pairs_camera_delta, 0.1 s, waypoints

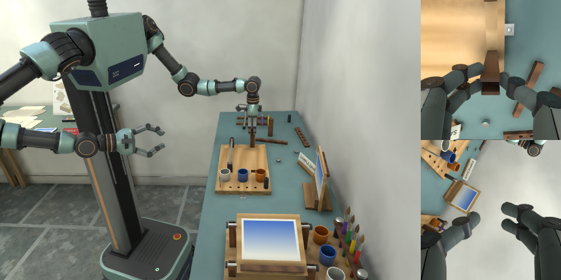R -176 -2 978, 91 -7 41, -10 -99 5, 26, tips 0 -22 146, 12 21 147, -12 21 147. L 213 -49 1415, 6 89 45, 19 -46 87, 15, tips 0 16 145, 12 -16 146, -12 -15 147. Base. Camera 767, -6 -88 -48

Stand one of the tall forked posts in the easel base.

R: position x=+0 y=+0 z=+0 rotation rx=+0.0 ry=+0.1 rz=-0.1 grip=+1 thumb thumb_x=+0 thumb_y=+0 thumb_z=+0 index index_x=+0 index_y=+0 index_z=+0 middle middle_x=+0 middle_y=+0 middle_z=+0 | L: position x=+0 y=+3 z=+1 rotation rx=-0.5 ry=-0.2 rz=+0.1 grip=-14 thumb thumb_x=+0 thumb_y=-25 thumb_z=-14 index index_x=+0 index_y=+20 index_z=-9 middle middle_x=+0 middle_y=+22 middle_z=-10 | base forward=+0 left=+0 turn_left=+0.0
